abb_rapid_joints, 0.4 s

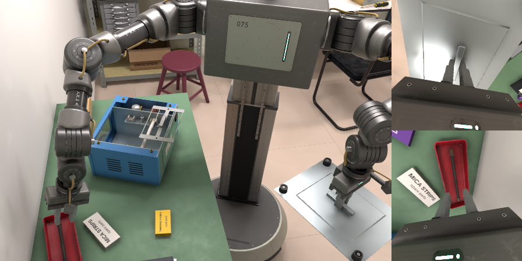R joints 89 37 -122 63 -57 -3 79, 644 -477 122, 19 -22 -96, 62 -73 29, 30. L joints 108 39 -123 115 -65 3 30, 472 291 215, 0 0 -100, 73 -68 0, 14. Torso joints 836. Base. Camera 1180 15 1040, -73 -15 -67, -22 98 2
T_ROB_R: MoveAbsJ [89.3,37.1,-122.0,62.9,-57.0,-3.1,79.4], vmax, fine, tool0;
T_ROB_R: g_MoveTo 29.8;
T_ROB_L: MoveAbsJ [107.5,39.0,-123.0,115.3,-65.0,3.2,30.3], vmax, fine, tool0;
T_ROB_L: g_MoveTo 13.7;
Set_torso [835.6];
Set_base [0.0,0.0,0.0];

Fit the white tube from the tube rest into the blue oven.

T_ROB_R: MoveAbsJ [95.7,45.0,-123.6,84.7,-56.9,-5.5,72.0], vmax, fine, tool0;
T_ROB_L: MoveAbsJ [107.5,39.1,-122.7,115.4,-65.3,3.1,30.3], vmax, fine, tool0;
T_ROB_L: g_MoveTo 0.0;
